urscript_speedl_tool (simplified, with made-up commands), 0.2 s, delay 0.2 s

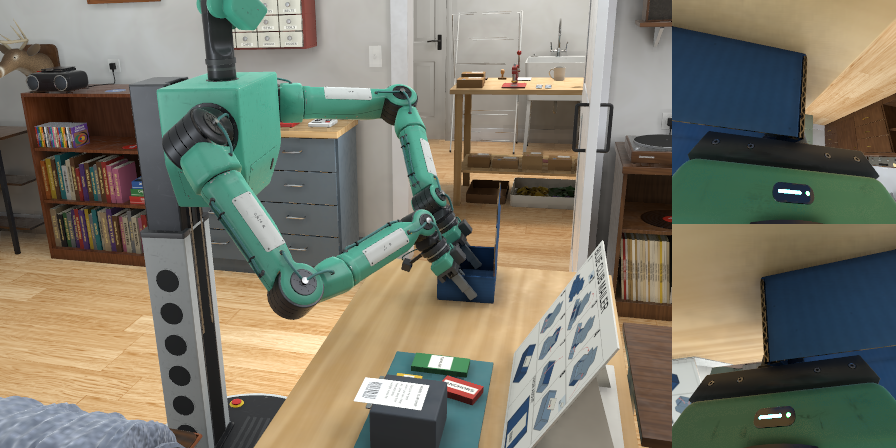R 299 708 1523, 61 77 -16, 25 1 97, 10. L 349 710 1716, 60 79 -15, 25 0 97, 9. Base. Camera 1563, -1 32 95, 100 4 0

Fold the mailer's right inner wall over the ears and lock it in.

right: speedl(in_tool([-0.029, 0.000, -0.080, 0.00, 0.00, -0.02]), a=5)
right: rq_move(184)
left: speedl(in_tool([-0.008, -0.003, -0.033, 0.00, 0.00, 0.00]), a=5)
left: rq_move(185)
set_base([0.000, 0.000, 0.00])
